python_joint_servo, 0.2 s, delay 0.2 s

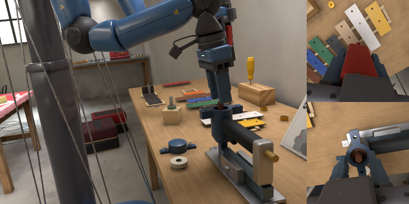R joints 4 7 97 4 -97 -26, 505 -234 172, 13 5 -99, 37 -93 0, 39. L joints -16 20 99 1 -112 -8, 543 83 278, 11 -5 -99, -41 -91 0, 46. Torso joints 845. Base. Camera 483 -848 328, -23 94 -25, 97 21 -11
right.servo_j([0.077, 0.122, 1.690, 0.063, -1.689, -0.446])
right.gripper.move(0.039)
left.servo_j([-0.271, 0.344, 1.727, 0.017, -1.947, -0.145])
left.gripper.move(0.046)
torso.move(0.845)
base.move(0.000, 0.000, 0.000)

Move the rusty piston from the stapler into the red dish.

right.servo_j([0.082, 0.112, 1.654, 0.069, -1.639, -0.452])
left.servo_j([-0.272, 0.344, 1.731, 0.017, -1.950, -0.144])
left.gripper.move(0.036)
